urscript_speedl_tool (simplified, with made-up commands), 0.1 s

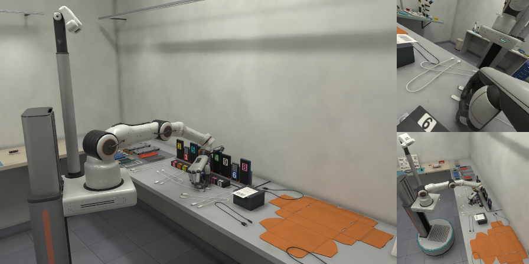R 32 759 1722, 19 96 -19, -62 -4 -79, 0, tips 24 54 155, 27 79 157, 8 61 105, -14 57 94, -30 56 85. Base. Camera 1538, 0 24 97, 100 1 0

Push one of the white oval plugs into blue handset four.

speedl(in_tool([-0.003, 0.001, 0.006, 0.02, -0.03, 0.00]), a=5)
rq_move(255)
set_thumb([0.000, 0.019, 0.000])
set_index([0.004, -0.013, 0.002])
set_middle([0.000, 0.000, 0.000])
set_ring([0.000, 0.000, 0.000])
set_little([0.000, 0.000, 0.000])
set_base([0.000, 0.000, 0.00])
